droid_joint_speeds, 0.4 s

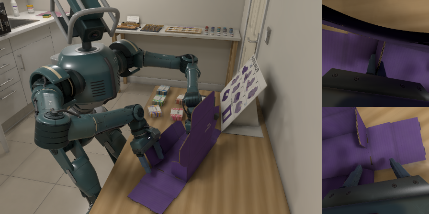R joints 98 38 -110 124 -118 73 -88, 434 -118 47, 42 1 -91, 1 -100 -1, 80. L joints 85 32 -96 95 -107 76 -114, 517 113 18, 23 -1 -97, -1 -100 1, 2. Torso joints 311. Base. Camera 822 -729 706, -44 74 -50, 85 52 1

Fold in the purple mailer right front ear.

[-0.03, -0.06, 0.00, 0.03, -0.04, 0.03, 0.10, 0.27, 0.00, 0.00, 0.00, 0.00, 0.00, 0.00, 0.00, 1.00, 0.000, 0.000, 0.000, 0.000]
